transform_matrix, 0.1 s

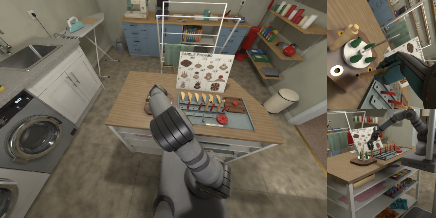R 497 206 130, 1 -25 -97, 100 0 1, 11, tips 13 27 104, 19 51 105, 5 50 106. Base. Camera 12 168 709, 58 6 -81, 11 -99 0
matrix: 0.005 1.000 0.009 0.497 0.967 -0.002 -0.254 0.206 -0.254 0.010 -0.967 0.130; gripper: 0.011; thumb: 0.013 0.027 0.104; index: 0.019 0.051 0.105; middle: 0.005 0.050 0.106
base: 0.000 0.000 0.000

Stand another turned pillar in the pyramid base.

matrix: 0.005 1.000 0.012 0.497 0.971 -0.002 -0.237 0.206 -0.237 0.012 -0.971 0.128; gripper: 0.000; thumb: 0.014 0.043 0.099; index: 0.018 0.043 0.102; middle: 0.005 0.041 0.101
